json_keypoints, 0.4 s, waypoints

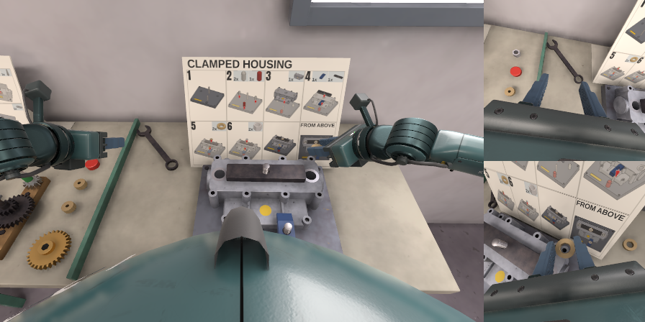R 487 -188 985, 56 43 -71, 61 -79 1, 33. L 451 295 1046, 70 -7 -71, -10 -99 0, 55. Base. Head 0 52. Camera 104 0 1419, 62 0 -79, 0 -100 0
{"right": {"points": [419.4, -239.6, 1070.5, 470.7, -167.5, 985.2, 502.8, -209.3, 985.5]}, "left": {"points": [366.2, 303.6, 1130.3, 446.9, 257.4, 1045.7, 454.5, 332.0, 1045.4]}, "base": [0.0, 0.0, 0.000], "head": [-0.001, 0.906]}

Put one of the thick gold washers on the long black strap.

{"right": {"points": [380.9, -147.0, 1101.5, 428.4, -75.8, 1016.8, 443.6, -88.7, 1016.9]}, "left": {"points": [366.1, 303.5, 1130.3, 446.7, 257.3, 1045.7, 454.3, 331.8, 1045.4]}, "base": [-0.1, -0.2, 0.000], "head": [0.000, 0.904]}
